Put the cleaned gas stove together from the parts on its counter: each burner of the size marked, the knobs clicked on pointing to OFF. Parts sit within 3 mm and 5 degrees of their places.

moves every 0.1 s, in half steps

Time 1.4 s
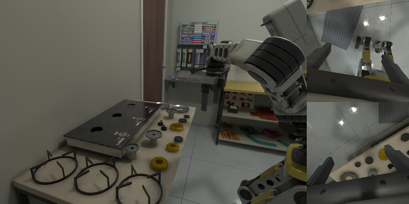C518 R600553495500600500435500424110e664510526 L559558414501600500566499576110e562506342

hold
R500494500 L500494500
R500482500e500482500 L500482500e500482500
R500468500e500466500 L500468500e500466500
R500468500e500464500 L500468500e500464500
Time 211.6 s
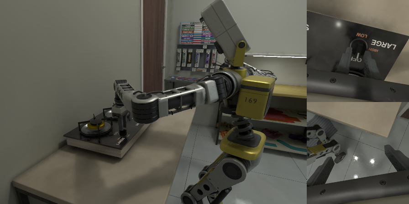C518 R617571569454588489477500597110e694551533 L462598444500600500466500406026e493547377

L498450568500498500508
L498458591
L501470603500498500500
L506480607498498501500
L509484608498498501500
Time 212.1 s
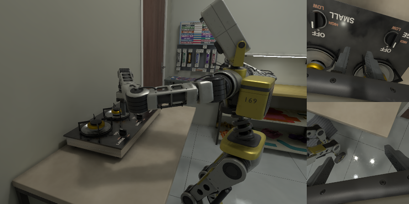C518 R617571569454588489477500597110e694551533 L463589470500600499468499405034e485547400

L513486607501498502500
L518490607503498501500
L522494607500498500500
L527494606500498500500
L533496605501498502500
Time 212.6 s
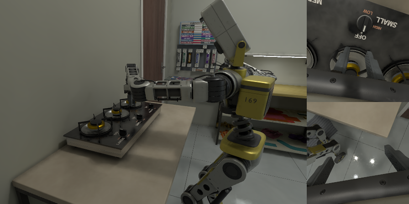C518 R617571569454588489477500597110e694551533 L469587500500600500470500405034e486546429

L538498601501498502500
L546502599
L551506596501498502500
L558510591501496502500
L564512587
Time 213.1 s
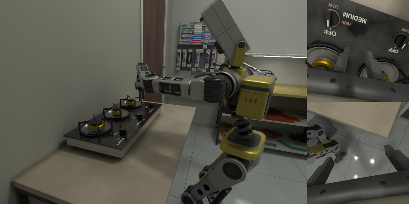C518 R617571569454588489477500597110e694551533 L484588527500600499472499404034e498543455

L571520578
L572528568502498499500
L555538550
L533542529
L515530512
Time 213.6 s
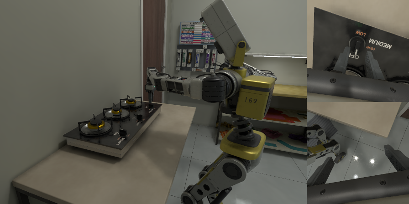C518 R617571569454588489477500597110e694551533 L498596541500600500473500404034e512545470

hold
hold
hold
L498510501
L498522501
L500526500
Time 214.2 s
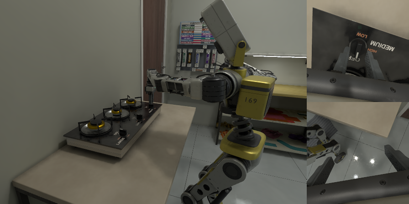C518 R617571569454588489477500597110e694551533 L498600541500600500473500404034e513546471

L500520500
L500514500
L500508500
L500504500
hold
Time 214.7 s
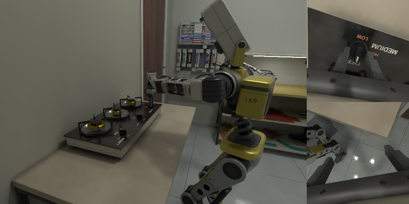C518 R617571569454588489477500597110e694551533 L498604541500600500473500404034e513548471

L500500500500500500466
hold
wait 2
L500500500
hold
hold
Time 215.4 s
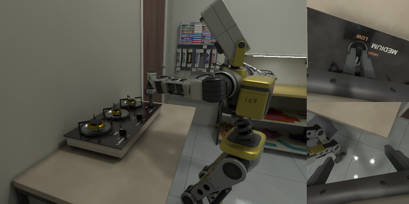C518 R617571569454588489477500597110e694551533 L498604541500600500473500404011e513548470

L500500500500504500500
L500500500500508500500
L500500500500510500500
L500500500500512500500
hold
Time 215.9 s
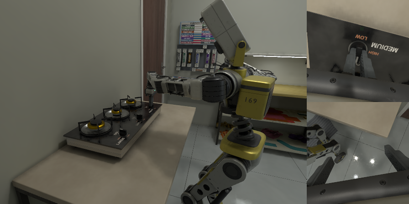C518 R617571569454588489477500597110e694551533 L498604541500600500467500406011e513548470

hold
L500500500500502500515
hold
hold
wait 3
L500484500
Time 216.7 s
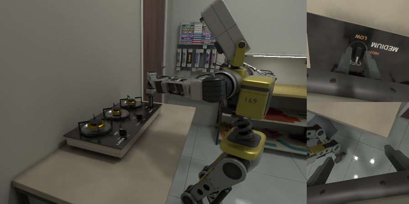C518 R617571569454588489477500597110e694551533 L498604541500600500466500406026e513548470

L499462498
L497434495500500504500
L495414489502502506500
L493404474503504508500
L490406459504504510540
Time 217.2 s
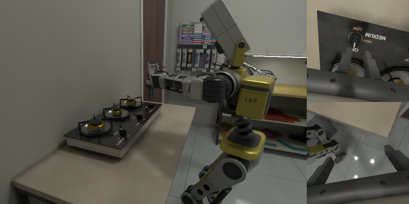C518 R617571569454588489477500597110e694551533 L497587539497600501464500407026e507540466

L485416443505504511540
L481426429505504511540e443468429
L479438418504504510540e446452418
L478448410503504508540e451450408
L477460403503504508500e459452401
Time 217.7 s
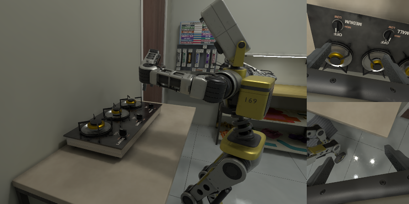C518 R617571569454588489477500597110e694551533 L492565518485599506460500408110e492529445

L476470402504504510500e465468396
L475476400504504510500
L474484398504504510500
L474490398504504510500
L475496397504504510500
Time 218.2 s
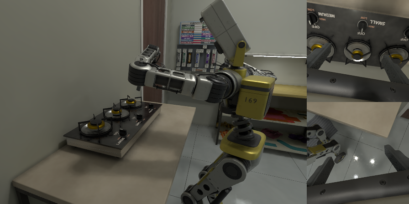C518 R617571569454588489477500597110e694551533 L485559490476596512457500410110e485525415

L475502397504504510500
L474508398505502508500
L475516400505504508500
L478524405503504508500
L482534426502502506500
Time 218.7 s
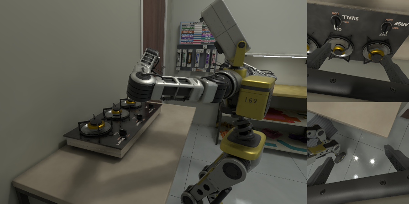C518 R617571569454588489477500597110e694551533 L478562462468593517454500411110e490532384

L488536451500502504500
L494524475
L497508492500500500500
hold
hold
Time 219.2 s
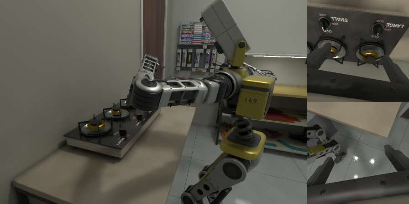C518 R617571569454588489477500597110e694551533 L477567455466592518453500412110e494534375

hold
hold
hold
hold
hold
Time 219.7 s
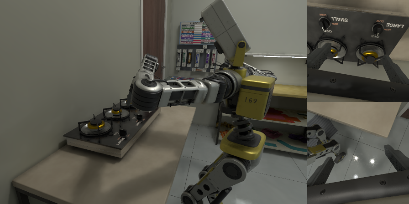C518 R617571569454588489477500597110e694551533 L477567455466592518453500412110e494534375

hold
hold
hold
hold
hold
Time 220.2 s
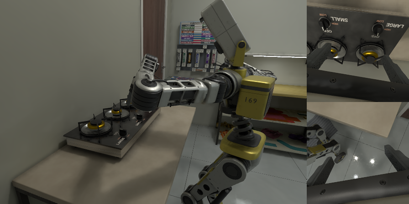C518 R617571569454588489477500597110e694551533 L477567455466592518453500412110e494534375

done
